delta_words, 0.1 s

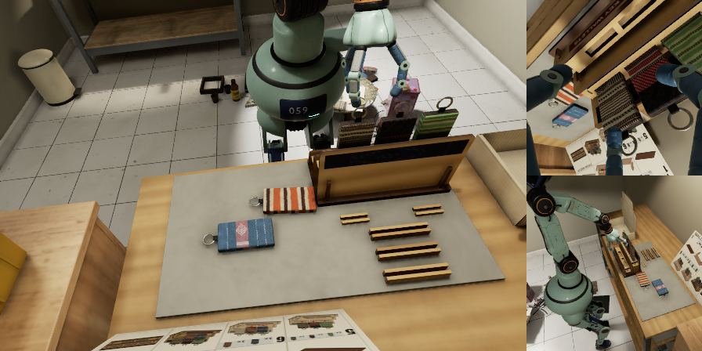R 177 392 534, 4 94 -34, 42 -33 -85, 89, tips 0 -53 146, 46 26 147, -45 26 147. Base. Camera 612, -6 76 64, 100 8 0

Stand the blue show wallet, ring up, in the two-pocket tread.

R left 43 down 9 near 9 ccw 7 tipleft 3 open 1t500500500i500501500m499500500 B500500500
